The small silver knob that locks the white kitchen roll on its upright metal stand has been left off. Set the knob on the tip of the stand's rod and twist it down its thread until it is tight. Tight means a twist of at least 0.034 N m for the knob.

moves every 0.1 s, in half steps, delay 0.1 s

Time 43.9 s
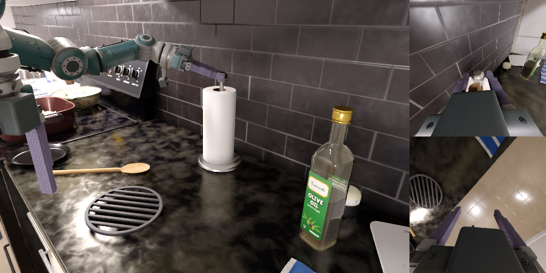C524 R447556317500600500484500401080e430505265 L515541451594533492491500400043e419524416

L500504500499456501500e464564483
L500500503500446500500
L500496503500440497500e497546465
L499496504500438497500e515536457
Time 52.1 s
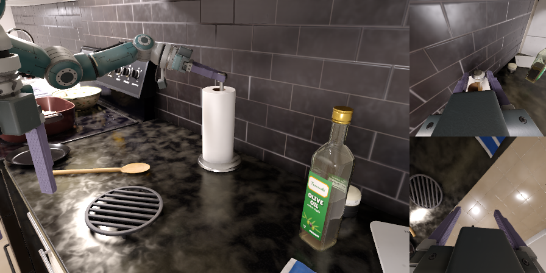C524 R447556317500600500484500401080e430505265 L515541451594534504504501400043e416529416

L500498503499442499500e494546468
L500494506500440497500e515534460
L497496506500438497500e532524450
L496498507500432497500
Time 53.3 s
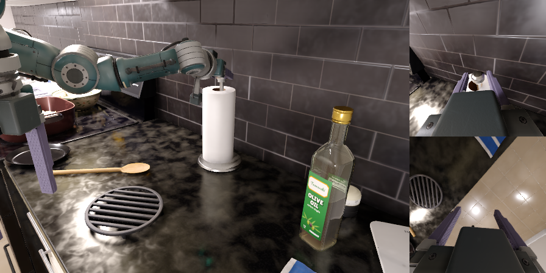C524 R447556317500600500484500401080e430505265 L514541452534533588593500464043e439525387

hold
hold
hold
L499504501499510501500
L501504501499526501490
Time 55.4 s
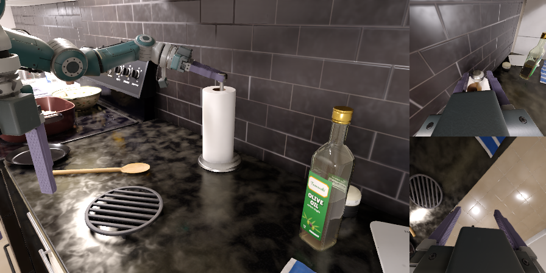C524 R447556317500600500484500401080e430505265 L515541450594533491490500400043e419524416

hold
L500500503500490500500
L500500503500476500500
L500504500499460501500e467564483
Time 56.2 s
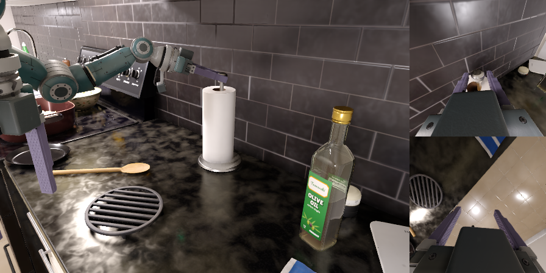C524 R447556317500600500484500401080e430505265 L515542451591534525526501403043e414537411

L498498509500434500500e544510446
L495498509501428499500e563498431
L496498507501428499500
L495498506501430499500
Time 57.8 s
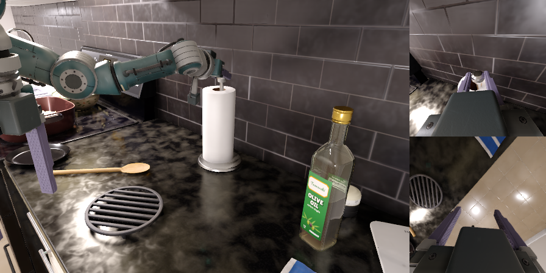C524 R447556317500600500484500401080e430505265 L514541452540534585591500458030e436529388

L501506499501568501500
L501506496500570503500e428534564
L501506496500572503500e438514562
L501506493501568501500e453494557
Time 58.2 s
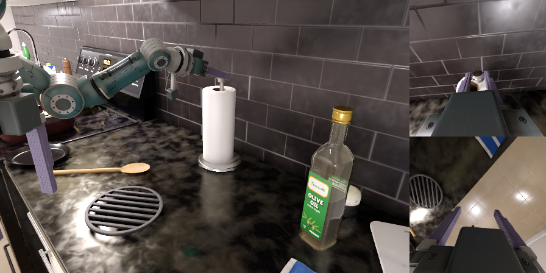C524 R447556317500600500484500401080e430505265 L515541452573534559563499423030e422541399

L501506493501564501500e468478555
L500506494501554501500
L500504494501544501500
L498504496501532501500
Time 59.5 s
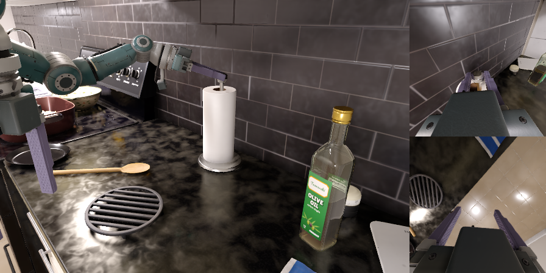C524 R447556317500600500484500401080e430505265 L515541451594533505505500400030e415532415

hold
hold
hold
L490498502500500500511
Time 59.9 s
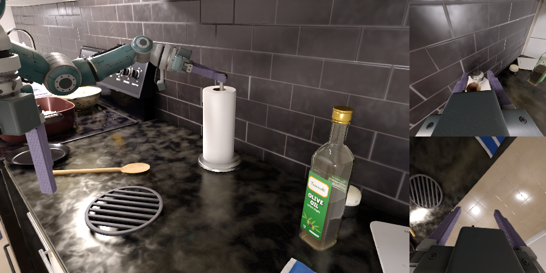C524 R447556317500600500484500401080e430505265 L515541451594533505505500400045e415532414

L470496500
L448494498
L423490495
L416488497
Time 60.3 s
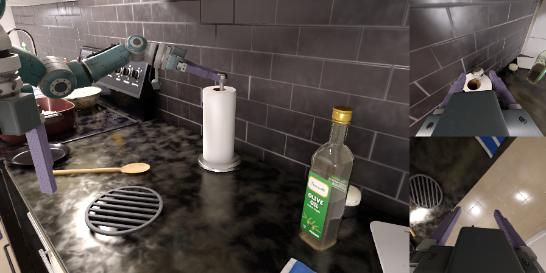C524 R447556317500600500484500401080e430505265 L509540450594533505505500400056e410535415

L425490496
L448492498
L473496500
hold
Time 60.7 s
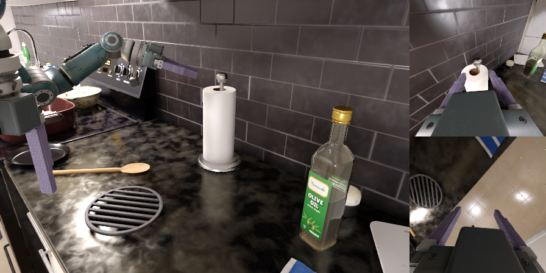C524 R447556317500600500484500401080e430505265 L495538450594533505505500400056e397541416

hold
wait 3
L501500499
hold
hold
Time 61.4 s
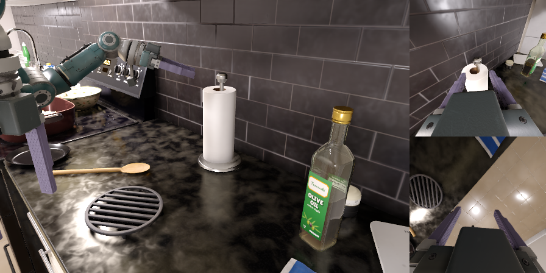C524 R447556317500600500484500401080e430505265 L494538450594533505505500400056e397541416

hold
hold
hold
hold
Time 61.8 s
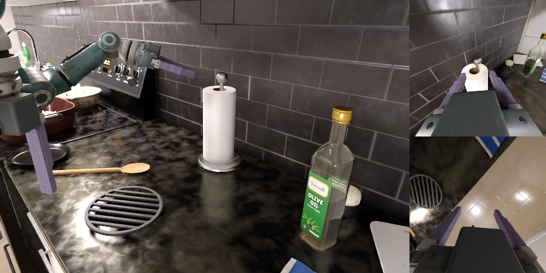C524 R447556317500600500484500401080e430505265 L494538450594533505505500400056e397541416

hold
hold
hold
hold
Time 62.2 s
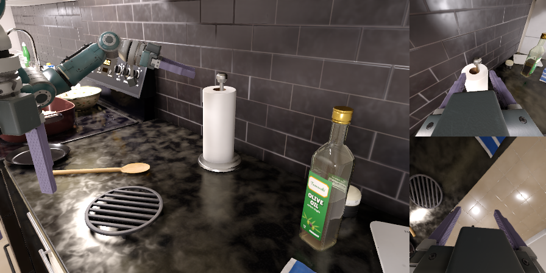C524 R447556317500600500484500401080e430505265 L494538450594533505505500400056e397541416

done
